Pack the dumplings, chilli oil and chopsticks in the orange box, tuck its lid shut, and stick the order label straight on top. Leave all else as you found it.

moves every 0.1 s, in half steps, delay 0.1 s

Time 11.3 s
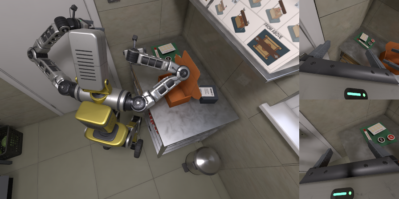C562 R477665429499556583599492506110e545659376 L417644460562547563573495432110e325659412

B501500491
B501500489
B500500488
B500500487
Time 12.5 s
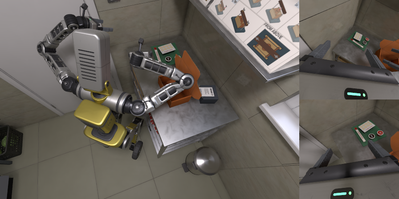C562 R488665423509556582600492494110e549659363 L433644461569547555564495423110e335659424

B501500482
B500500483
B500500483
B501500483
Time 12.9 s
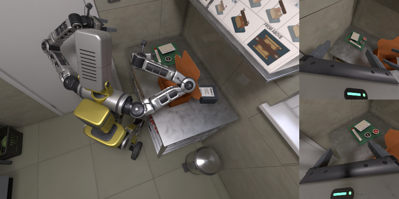C562 R492665420513556581599492490110e550659357 L439644461572547551560495420110e340659429

B501500483
B501500484
B500500485
B500500486
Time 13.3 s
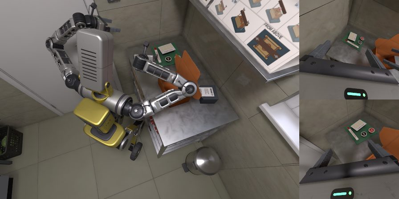C562 R497665417517556581598492485110e551659351 L445644461574547548556495418110e345659434

B500500487
B501500488
B501500489
B500500490
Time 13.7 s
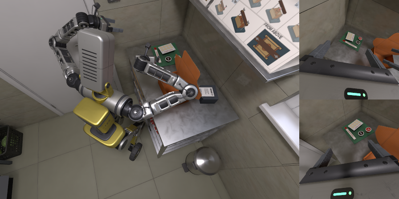C562 R500665415521556580598492480110e552659346 L450643460576547544553495415110e349659437

B500500491
B500500493
B500500495
B500500496
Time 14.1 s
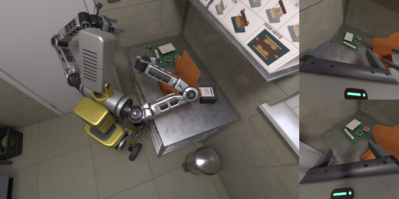C562 R502665413523556579597492478110e552659343 L453644459577547542551495414110e352659439

hold
hold
hold
hold
hold
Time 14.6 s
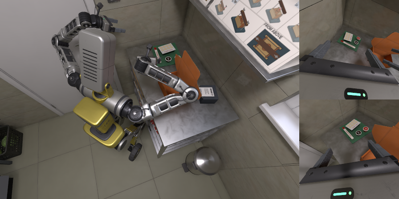C562 R502665412523556579597492477110e552659342 L454643459578547542550495414110e352659440

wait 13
B499500498
B496500488
B491500472
B487500462
R501500496 B488500465
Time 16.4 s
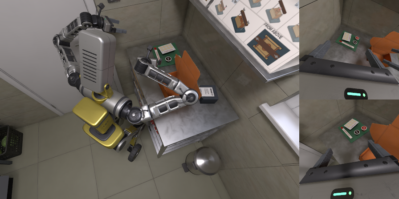C562 R504665408526557578596492474110e551659336 L458644457579547539547495412110e355659441

L500500500 B493500480
B499501489
R499500504 B502501484
B502500469
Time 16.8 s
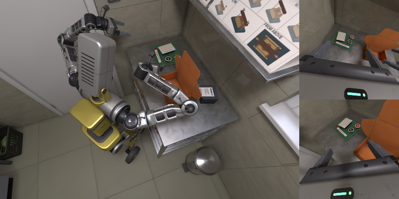C562 R508665399532556576594492467110e549659324 L465643451582547533540495409110e361659443

R503500499 B502499455
L503498497 B503500443
L503500499 B503500434
R500500500 B503500428
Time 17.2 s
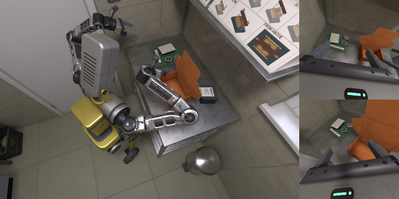C562 R516665390541556572589492455110e547659310 L480643447585547523529495404110e376659451

B503499426
B503500427
L500500500 B503500431
B503500438
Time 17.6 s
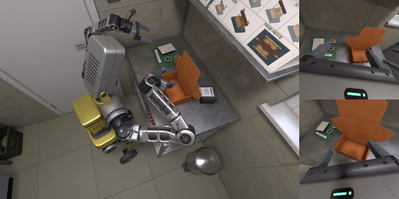C562 R527665370556556561577492437110e540659285 L504644433588547504507495400110e404659460

B502500447
B502500459
L497500501 B501500472
R499500502 B501500487
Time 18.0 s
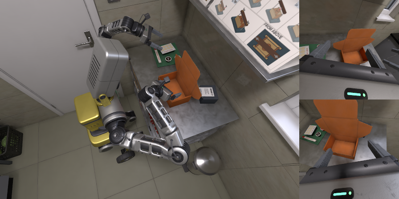C562 R532665354565556551566492425110e531659268 L520643420588547489491495401110e426659463

R499500502 L497500503
hold
hold
R500500500
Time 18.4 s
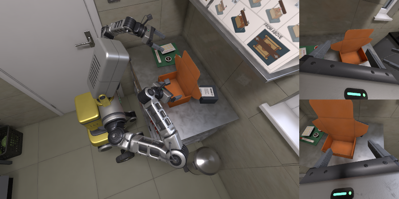C562 R532665352566556550564492424110e530659266 L521644419587547488489495401110e428659464

hold
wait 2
R500508500e500508500 L500508500e500508500
R500522500e500522500 L500522500e500522500
R500534500e500536500 L500534500e500534500
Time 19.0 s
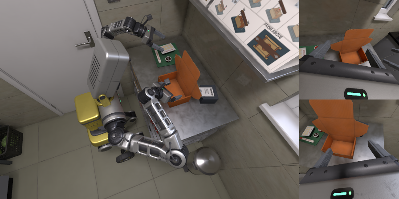C562 R532666352566556550564492424110e530660266 L521644418587547487489495401110e428660464

R500536500e500536500 L500536500e500536500
R500526500e500526500 L500524500e500526500
hold
R500500500
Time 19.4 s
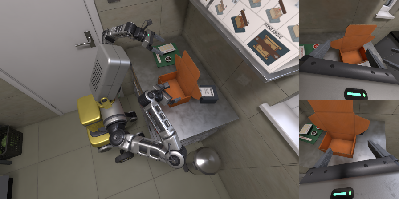C562 R532672352566557550564492424110e530666266 L522651419587547487489495401110e428666464

hold
hold
R520508497497488503460 L502518522500496506500
R544514495495474507460 L506536547500492513500
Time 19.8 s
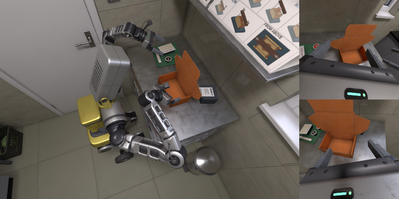C562 R532672352566556550564492424110e530666266 L522651418587547487489495401110e428666463

R566520491495462509460 L511552568499488521500
R577522488493454508484 L512562581497486525500
R582522486493450508500 L512568588497484525500
R582524486492450510500 L510568587497484525500
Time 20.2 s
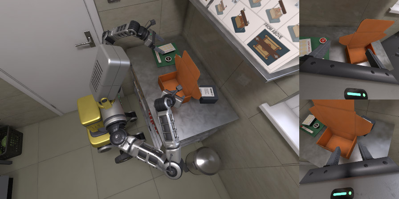C562 R545676350548562562582493443055e527677254 L523661432581558493497493400110e427670464

R582524486492450510500 L510566587499484525500
R580524487493450508500 L510566587499484525500
R569520488493458506500 L510566587499484525500
R551514489494468504500 L510566587499484525500
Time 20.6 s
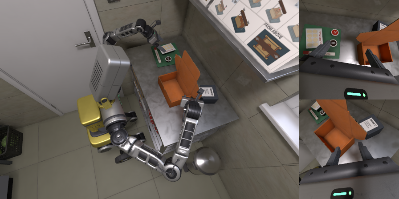C562 R563681347518569570597498477055e528684254 L526676451569572501510492401110e427673465

R528508494497482503500 L508564586499482525500
L509566585497482525500e527498495
L509564585497484525500
L508562586499484525500
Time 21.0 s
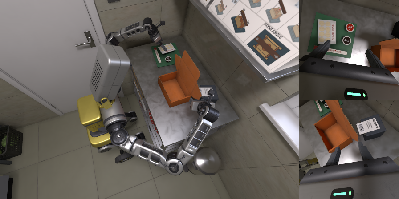C562 R570683346505571571600501493055e530684259 L528690469553584507524493403110e432674464

L508564586499484525500
L508562582500484523500
L507552571499486521500
L505540553500490517500
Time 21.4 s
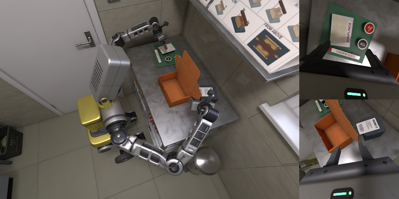C562 R570683346505571570600500492055e530684259 L529704488536593511536497407110e443674462

L504522529501494509500
hold
hold
L500500500
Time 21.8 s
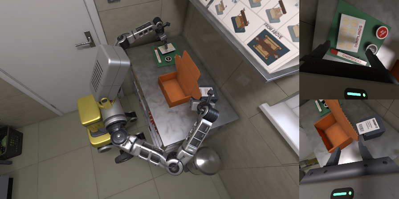C562 R570683346505571570600500492055e530684259 L530709495528595512540500409110e451674459

L502504501
L505518504
L511536506
L515554510
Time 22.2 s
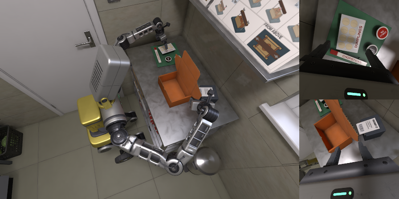C562 R570683346505571570600500492055e530684259 L530711495528595513540500409110e451675459

L519562512
L518560509500498500500
L514550508
L511534506
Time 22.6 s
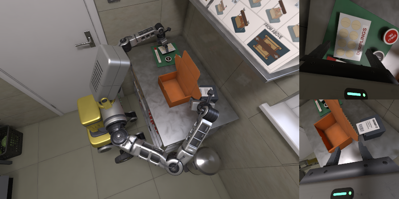C562 R570683346505571570600500492055e530684259 L534723498528595513541500409110e455680457

L507520505
L504510501
hold
hold
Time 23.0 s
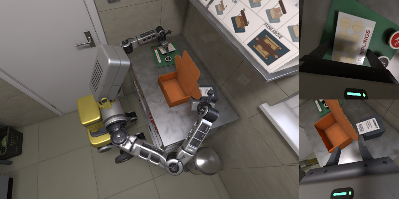C562 R570683346505571570600500492055e530684259 L535728498528595513541500409110e457682456

hold
L500500500500500500460
L500500500500500500460
L500500500500500500460
L500500500500500500490
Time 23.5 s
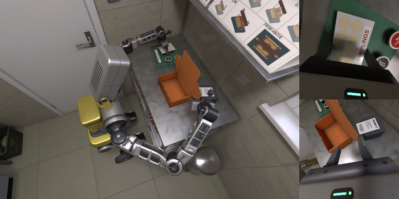C562 R570683346505571570600500492055e530684259 L535728498528595513541500409094e457682456

L498490499500500500490
L496472499500500500490
L492450493500502500500
L487434482500508500500
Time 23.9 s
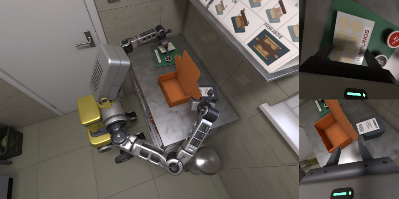C562 R570683346505571570600500492055e530684259 L535725498528595513541500409094e457681456

L480434462501518498500
L469450435501534498500
L462466415500546500500
L461474406499552502500
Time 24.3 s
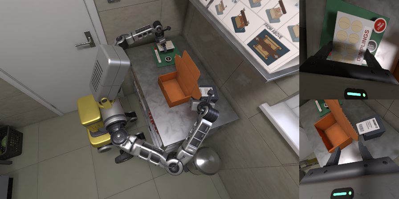C562 R570683346505571570600500492055e530684259 L530713488530595508524501403094e448677460

L459478403499552502500
L459480403497552501500
L460480402498552499500
L463480400500554500500
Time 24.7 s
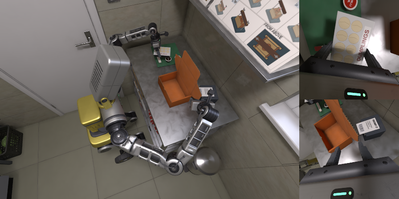C562 R570683346505571570600500492055e530684259 L521708467531595496486500401094e437678464

L470482399499552502500e487490501
L483484397497550501500
L500486397498548499500
L517492399500546500500
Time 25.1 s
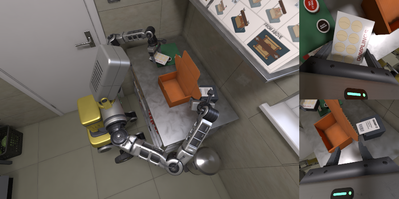C562 R570683346505571570600500492055e530684259 L516704446527595485450500413094e433676465

L532496405499540502500
L541498413499534502500
L546500417498530499500
L548500418499530497500
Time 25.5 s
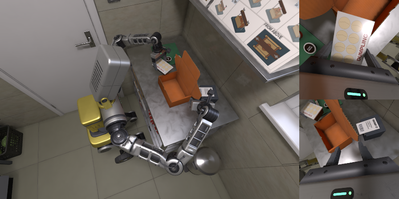C562 R570683346505571570600500492055e530684259 L523704426520595478428500431094e445675461

L550500418501530498500
L550500418500528500500
L547500420500528500500
L547500420498530499500e565488447
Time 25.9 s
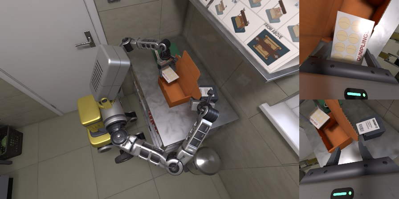C562 R570683346505571570600500492055e530684259 L533704408515595474414499448094e461674453

L545500427498526499500
L536500439501522498500
L524500460501514498500
hold
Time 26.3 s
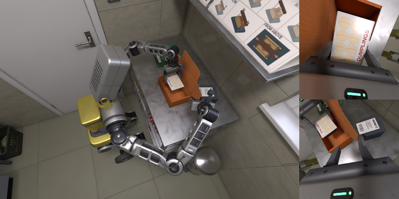C562 R570683346505571570600500492055e530684259 L542704394510595471406500465094e473672442

L501498498
hold
hold
L503516499
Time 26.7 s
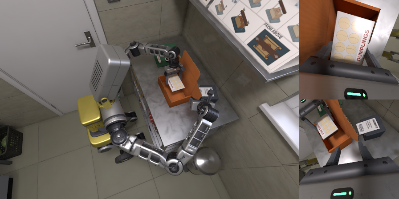C562 R570683346505571570600500492055e530684259 L542704393511595471406500466094e475672440

L503534497
L503550497
L505558498
L503564499
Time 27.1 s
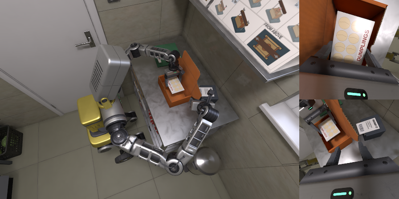C562 R570683346505571570600500492055e530684259 L543711392511595471406500466094e475675441

L501564498
L500556500
L500548500
L500532500
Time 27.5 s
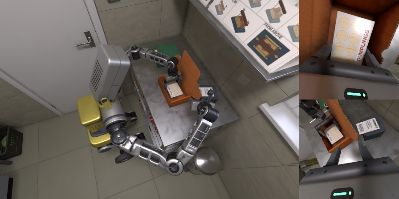C562 R570683346505571570600500492055e530684259 L543726392511595471406500465094e475682442

L500520500
hold
hold
L500500500500502500500
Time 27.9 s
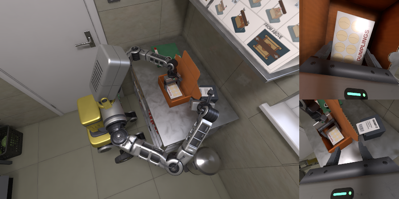C562 R570683346505571570600500492055e530684259 L543729392511595471406500465094e475685442

hold
hold
L500500500500500500512
hold
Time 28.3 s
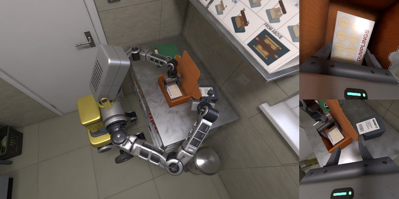C562 R570683346505571570600500492055e530684259 L543729392510595471406500466096e475685442

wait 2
L500498500
L500482500
L500462500
L498440499
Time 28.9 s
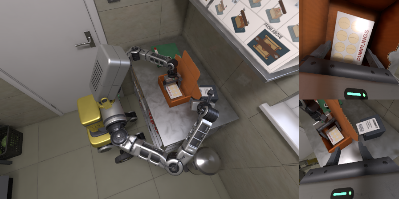C562 R570683346505571570600500492055e530684259 L543728392510595471406500466106e475684442

L495424502500498500500
L485420518501492498500
L473430537500484496500
L460454562496474494500
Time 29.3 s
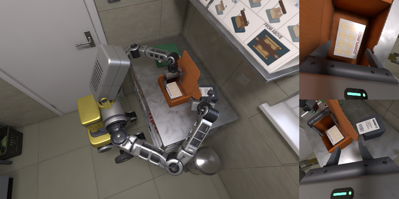C562 R570683346505571570600500492055e530684259 L542713393512595471407501464106e474677443

L447478583495464492500
L441492593495458490500
L441494593497458490500e394504560
L445494595497458490500
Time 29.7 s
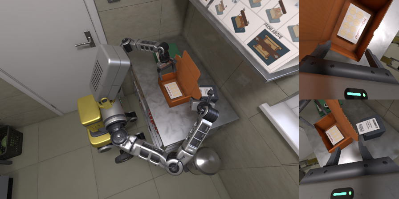C562 R570683346505571570600500492055e530684259 L532706410525593473419505442106e457677456

L451494597495456490500
L468498595493452489500
L491502591493448489500
L519506580494448487500
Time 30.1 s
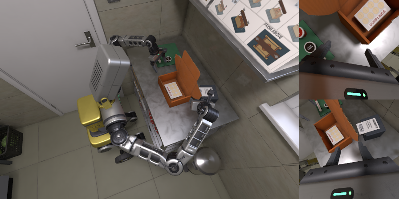C562 R570683346505571570600500492055e530684259 L522705430540590481443508418106e435679464

L539510572496448488500
L556514568496448488500
L563516565494448487500
L567516561494448487500
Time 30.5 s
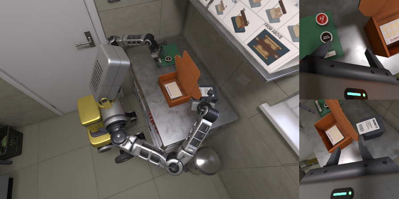C562 R570683346505571570600500492055e530684259 L529707447553585496480508402106e433681465

L568516562497448486500e542500490
L568516562497448486500e550498487
L565514561497448486500e553498484
L556512551496456488500
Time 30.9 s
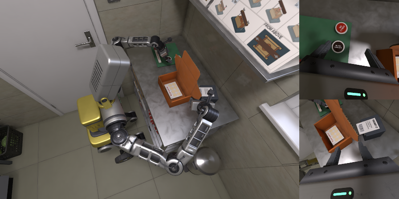C562 R570683346506571570600500492055e530684259 L543711460558580515519504402106e441681463

L543508538497466490500
L522506521500482496500
L508502507501494498500
hold
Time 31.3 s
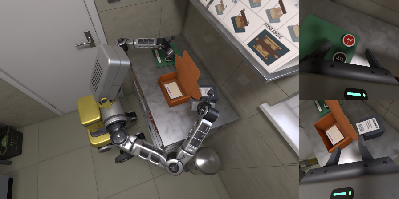C562 R570683346505571570600500492055e530684259 L552713469558577528543500410106e449682460

L501500498
L503504499500500500470
L511514506
L521528512
